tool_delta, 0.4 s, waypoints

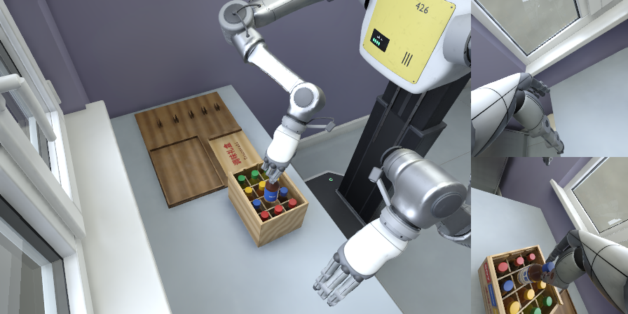R 113 727 553, -16 98 7, -47 -1 -88, 8, tips 16 33 134, 18 67 136, 7 48 67, -12 46 60. L 216 632 245, 0 100 0, 81 0 58, 104, tips 9 10 133, 25 -112 135, 7 -113 135, -11 -113 131. Base. Camera 964, 0 76 65, 100 0 0

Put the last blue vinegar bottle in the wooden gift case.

R511499560500500500492t505518495i502482493m500500500r500500500 L500500500500500500500 B500500500
